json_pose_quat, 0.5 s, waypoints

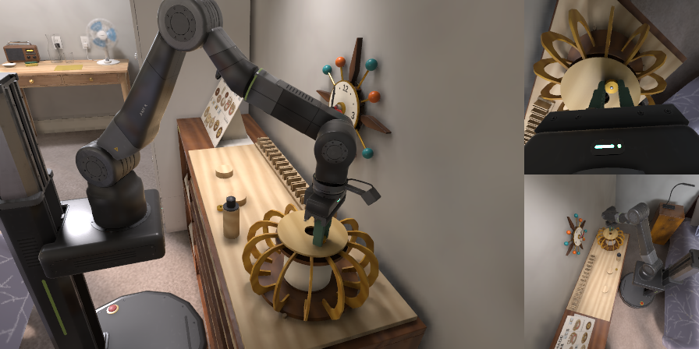R 508 -366 181, 0 0 -100, -77 -64 0, 22. Base. Camera 196 -855 655, 28 82 -49, 95 -31 4
{"arm": {"position": [0.508, -0.366, 0.181], "rotation": [0.001, 0.905, -0.426, 0.000], "gripper": 0.022}, "base": [0.000, 0.000, 0.000]}

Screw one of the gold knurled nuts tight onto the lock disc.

{"arm": {"position": [0.508, -0.366, 0.182], "rotation": [0.001, 0.570, -0.821, -0.001], "gripper": 0.000}}
